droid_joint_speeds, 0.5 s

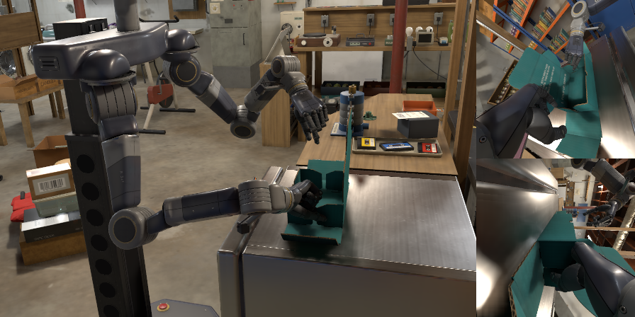R joints 46 28 -48 85 78 -66 -119, 566 -127 881, 75 27 -61, -21 96 17, 0, tips 14 43 123, 17 54 126, 6 45 62, -10 43 56, -22 42 51. L joints 40 48 -46 106 58 -87 -28, 506 129 996, 26 -2 -96, -50 85 -16, 27, tips 15 -18 124, 15 -76 125, 6 -43 74, -10 -40 66, -21 -39 59. Torso joints 558. Base. Camera 693 -1168 1438, -28 89 -36, 96 29 -5

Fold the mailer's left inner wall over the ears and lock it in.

[0.00, 0.00, 0.00, 0.00, 0.00, 0.00, 0.00, 1.00, 0.000, 0.000, 0.000, 0.000, 0.000, 0.000, 0.000, 0.000, 0.000, 0.000, 0.000, 0.000, 0.000, 0.000, 0.000, 0.30, -0.19, 0.16, -0.38, 0.65, 0.01, -1.26, 0.72, 0.000, 0.000, 0.000, 0.000, 0.000, 0.000, 0.000, 0.000, 0.000, 0.000, 0.000, 0.000, 0.000, 0.000, 0.000, 0.000, 0.000, 0.000, 0.000]
